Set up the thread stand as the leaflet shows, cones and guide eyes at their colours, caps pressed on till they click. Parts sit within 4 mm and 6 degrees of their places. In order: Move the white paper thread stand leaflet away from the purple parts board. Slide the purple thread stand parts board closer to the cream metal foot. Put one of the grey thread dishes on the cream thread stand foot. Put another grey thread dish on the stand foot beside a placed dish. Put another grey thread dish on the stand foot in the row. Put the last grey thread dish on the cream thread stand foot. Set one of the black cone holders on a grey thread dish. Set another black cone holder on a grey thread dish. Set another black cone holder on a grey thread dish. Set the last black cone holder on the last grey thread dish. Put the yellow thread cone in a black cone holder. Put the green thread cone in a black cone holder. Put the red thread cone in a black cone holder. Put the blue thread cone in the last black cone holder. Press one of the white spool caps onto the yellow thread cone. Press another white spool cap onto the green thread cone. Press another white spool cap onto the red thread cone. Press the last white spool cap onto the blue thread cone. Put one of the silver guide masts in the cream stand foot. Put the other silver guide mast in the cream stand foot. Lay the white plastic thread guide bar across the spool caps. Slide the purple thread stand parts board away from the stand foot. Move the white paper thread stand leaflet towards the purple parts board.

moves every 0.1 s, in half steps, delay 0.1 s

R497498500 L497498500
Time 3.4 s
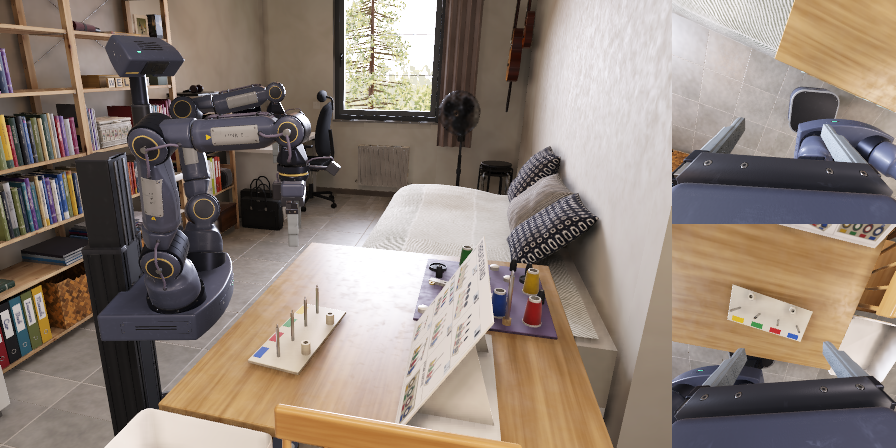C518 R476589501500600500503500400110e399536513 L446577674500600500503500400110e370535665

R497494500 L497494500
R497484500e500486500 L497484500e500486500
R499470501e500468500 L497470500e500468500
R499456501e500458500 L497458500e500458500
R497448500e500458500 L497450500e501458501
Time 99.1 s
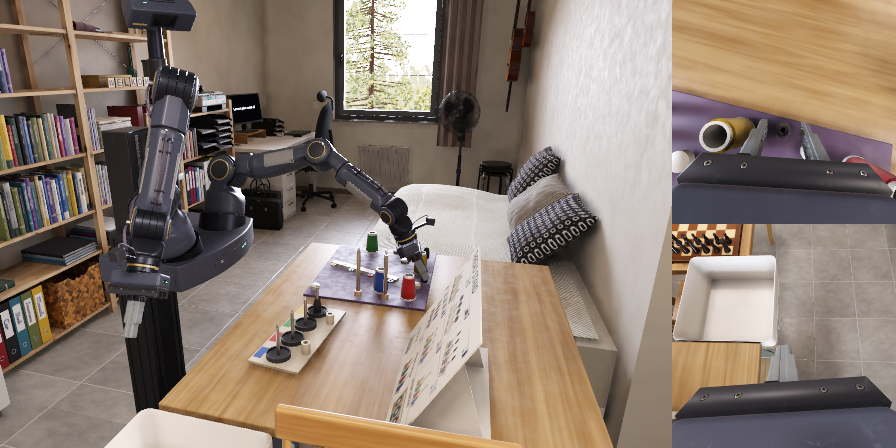C518 R394629462491585447401500517000e408511528 L569654593547588495490500401046e485566637

hold
L499498501500500500463
hold
hold
hold
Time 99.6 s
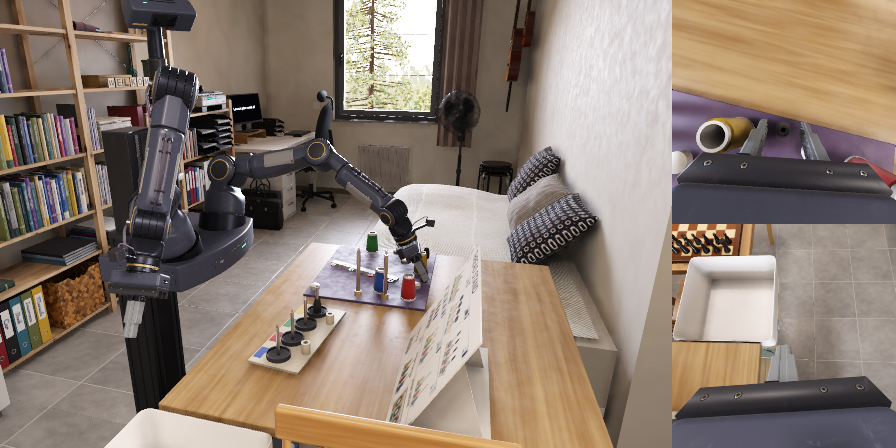C518 R394629462491585447401500517000e408511528 L569654593547588495490500401046e485566636

hold
hold
hold
hold
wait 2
L497478500
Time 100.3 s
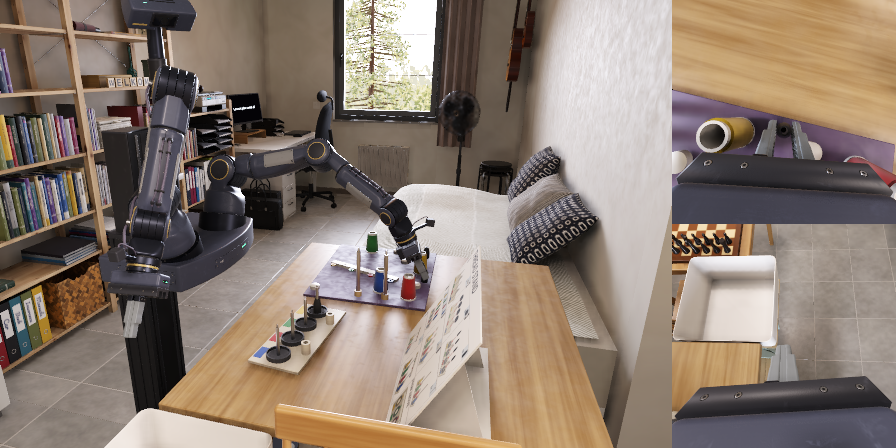C518 R394629462491585447401500517000e408511528 L569654593547588495490500401020e485566636

L495456494
L486436475
L477428454
L469430439
L462438432
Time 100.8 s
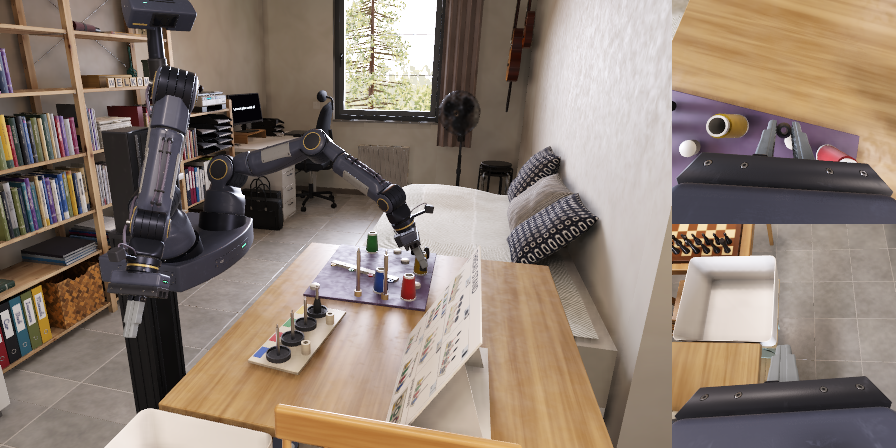C518 R394629462491585447401500517000e408511528 L566640585547588495490500401020e483559634

L454448423
L450462421
L448472418e478496452
L446480419e478502452
L442484421e476500449
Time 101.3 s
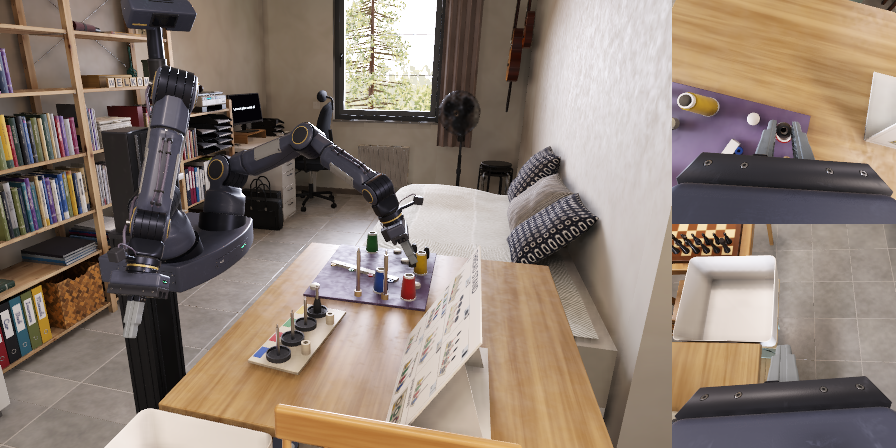C518 R394630462491585447401500517000e408511528 L553629563547588495490500401020e476552622

L436486423e473498449
L429490430e470494455
L421492436e468488459
L415492445e468482464
L412494450
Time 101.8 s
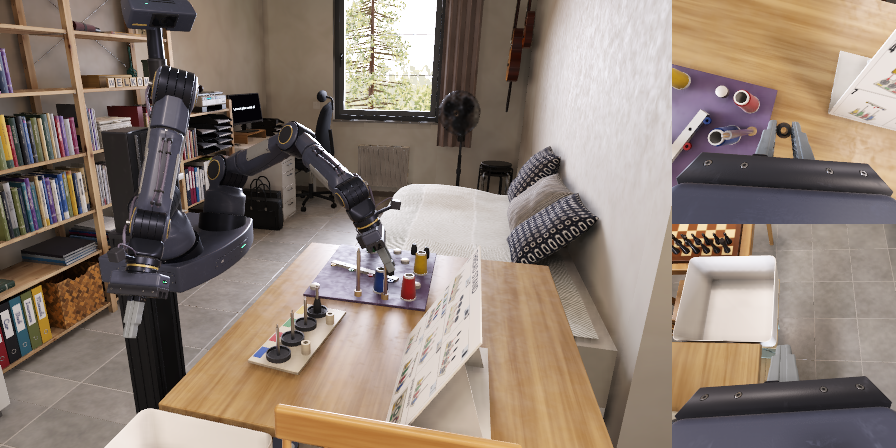C518 R394629461491585447401500517000e408511528 L534627543547588496490500401020e468550610

L409498459
L401500462
L401502468
L404502474
L399504475
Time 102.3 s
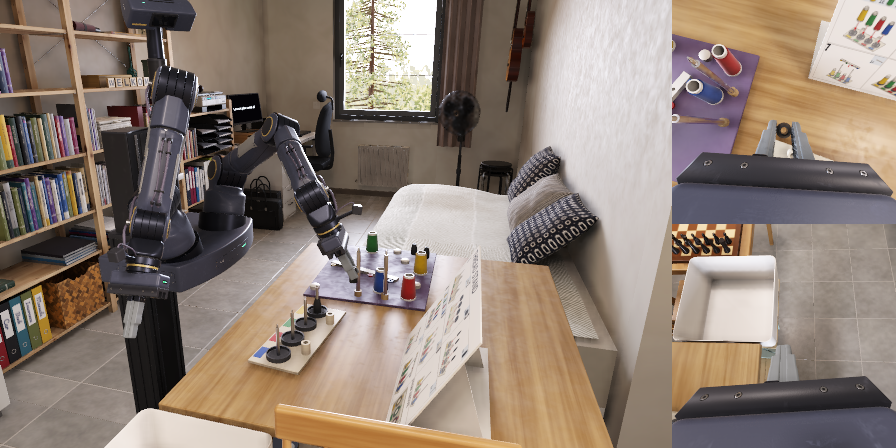C518 R394630461491585447401500517000e408511528 L509627532547588495490500401020e458543602

L399506475
L405508475e463494474
L412510477
L436512483
L462512488
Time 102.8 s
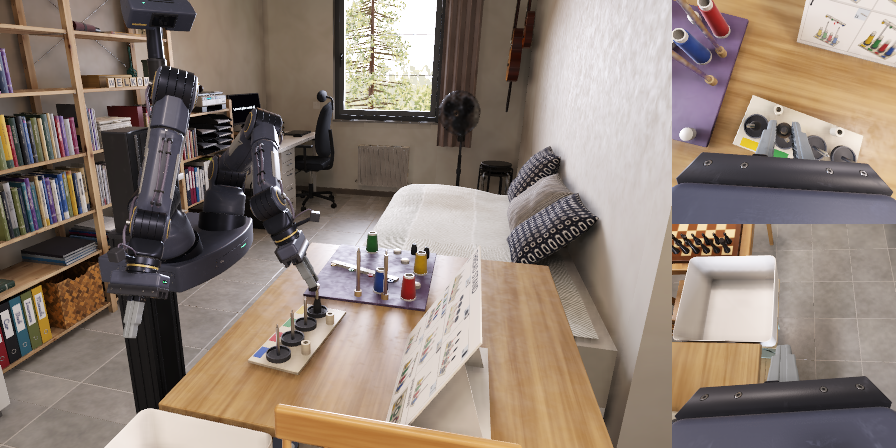C518 R394630461491585447401500517000e408511528 L484629524547588495490500401020e446539595

L482508495
hold
hold
hold
hold
hold
L500498503
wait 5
L497508503
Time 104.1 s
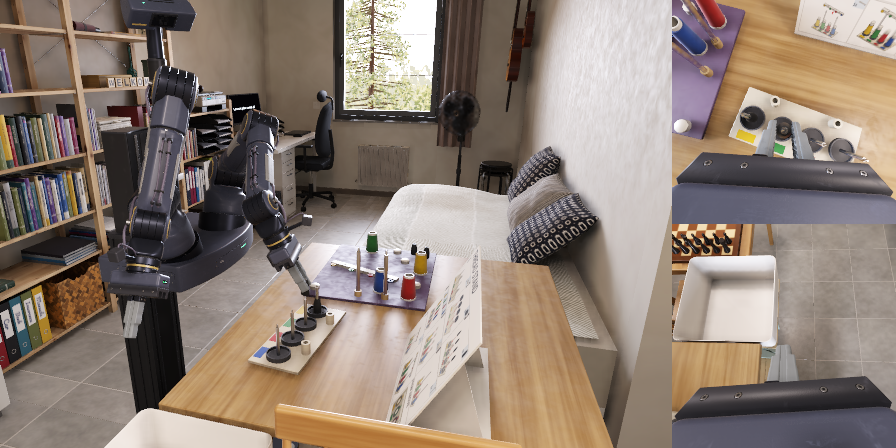C518 R394630461491585447401500517000e408511528 L481631523547588495490500401020e444540593

L496524501
L497544503
L499558501
L499570501
L497574503
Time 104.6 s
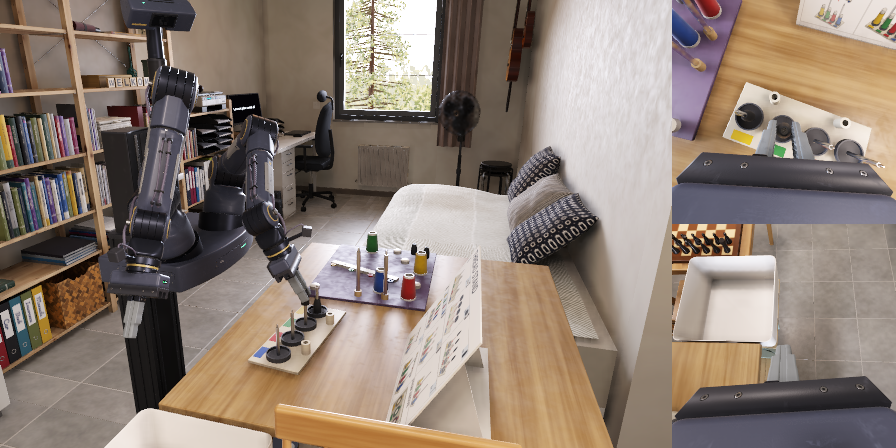C518 R394630461491585447401500517000e408511528 L480640523547588495490500401020e444544590

L497556503
L497532503500500500513
L497514503
hold
hold
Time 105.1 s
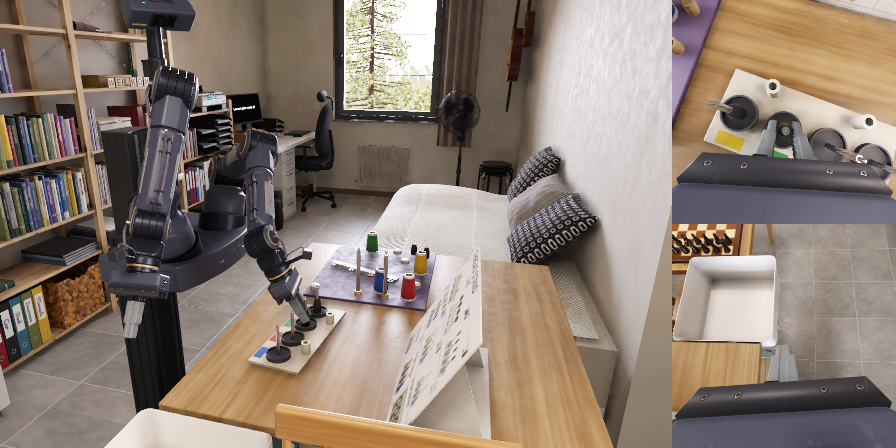C518 R394630461491585447401500517000e408511528 L480653523547588496490500400020e444552586

hold
hold
L500498503
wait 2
L499476501
L500452503e508476517
